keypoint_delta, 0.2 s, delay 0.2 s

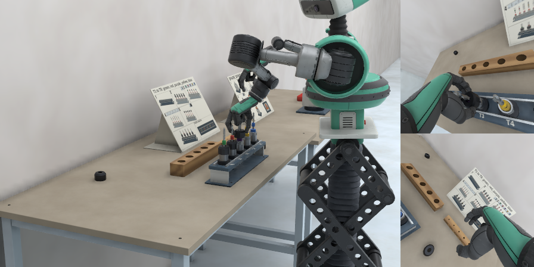R 226 412 2464, 0 100 -1, -99 0 11, 58, tips 15 10 124, 24 83 125, 6 83 125, -10 40 66, -22 40 59. L 149 518 2130, 1 100 1, 99 -1 15, 35, tips 14 -21 124, 24 -70 125, 7 -71 125, -10 -43 56, -22 -42 51. Base. Camera 1473, 0 24 97, 100 0 0

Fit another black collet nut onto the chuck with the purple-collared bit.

R500500500505500499496500500t500500500i500500500m500500500r500500500l500500500 L501510500485500498514500502t502474493i498513497m500512496r500500500l501501501
